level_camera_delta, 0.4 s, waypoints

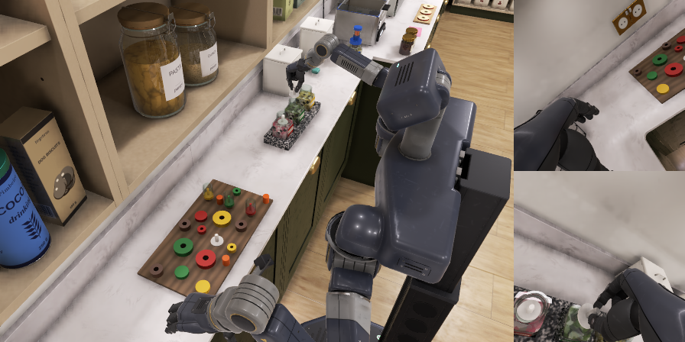R 146 853 1389, 0 100 0, -72 0 70, 1, tips 16 36 124, 16 58 126, 6 45 63, -10 43 56, -22 42 51. L -102 787 387, 0 100 0, 90 0 -44, 96, tips 15 12 123, 21 -106 124, 4 -106 125, -13 -107 122, -28 -104 102. Base. Camera 1047, 0 68 73, 100 0 0

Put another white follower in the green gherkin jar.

R507519521501500500499t501510497i502489496r500499500l501499501 L500500500 B500500500
